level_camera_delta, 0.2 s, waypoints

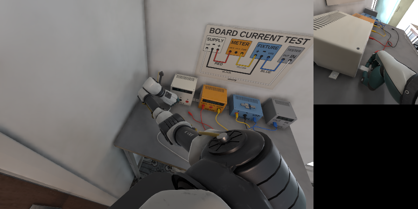R 102 656 599, 15 93 33, 92 -1 -39, 4, tips 17 33 106, 18 59 108, 7 45 64, -10 43 56, -22 42 51. Base. Head -40 49. Camera 685, 0 75 66, 100 0 0

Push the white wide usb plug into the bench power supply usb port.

R502500502500500500496t501506498i502492496m500500499r500500500l500500500 B500500500
